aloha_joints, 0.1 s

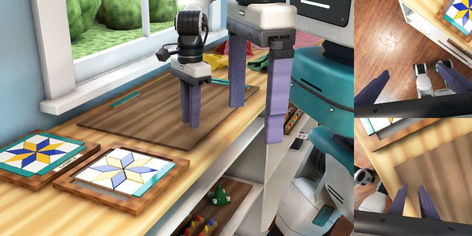R joints 85 68 -104 132 -104 78 50, 323 -263 57, 0 0 -100, 27 -96 0, 29. L joints 102 49 -80 125 108 -101 78, 340 180 252, 0 0 -100, 0 -100 0, 128. Torso joints 336. Base. Camera 571 701 485, -20 -90 -39, -97 22 -2
[1.780, 0.863, -1.399, 2.186, 1.879, -1.756, 1.364, 1.00, 1.487, 1.186, -1.812, 2.301, -1.811, 1.355, 0.873, 0.23, 0.336, 0.000, 0.000, 0.000]

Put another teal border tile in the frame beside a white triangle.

[1.781, 0.862, -1.399, 2.187, 1.878, -1.757, 1.365, 1.00, 1.467, 1.409, -1.817, 2.377, -1.840, 1.342, 0.851, 0.23, 0.336, 0.000, 0.000, 0.000]
